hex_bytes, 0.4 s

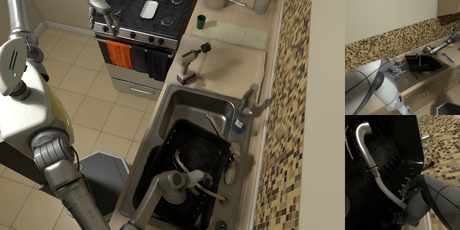R 139 1221 282, 38 85 -37, 70 -1 71, 48, tips 13 19 134, 25 82 135, 6 83 135, -11 82 131. L -320 811 897, -10 94 -33, -93 4 37, 104, tips 9 10 133, 25 -112 135, 6 -113 135, -11 -113 131. Camera 1449, 0 87 49, 100 0 0

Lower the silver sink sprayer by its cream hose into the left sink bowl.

8018018008008008009FE81083C8068007CA8008007BD7FF7FD7B48077FD7FC801800800800000800800800800800800800800800800800800
